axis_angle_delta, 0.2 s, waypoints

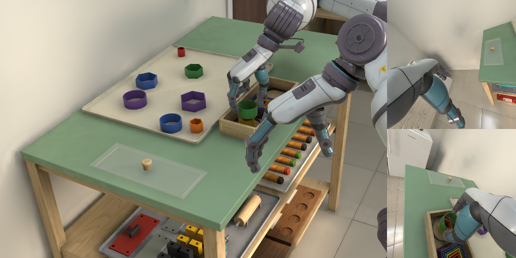R 616 -15 87, 0 0 -100, 86 51 0, 32, tips 22 21 153, 22 92 155, 9 56 79. L 468 442 256, 0 0 -100, -94 -35 0, 119, tips 22 14 152, 30 -130 154, 6 -130 154. Base. Camera 435 1254 843, 22 -81 -54, -97 -22 -6

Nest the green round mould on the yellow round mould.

right position: 0.3 -0.2 -0.8; rotation: 0.11 -0.63 0.77 0.6; gripper: 1.6; thumb: 0.1 1.0 -0.1; index: 0.1 -0.9 -0.1; middle: 0.0 0.0 0.0
left position: 0.0 0.0 0.0; rotation: -0.37 -0.58 -0.72 0.2
base: 0.0 0.0 0.0
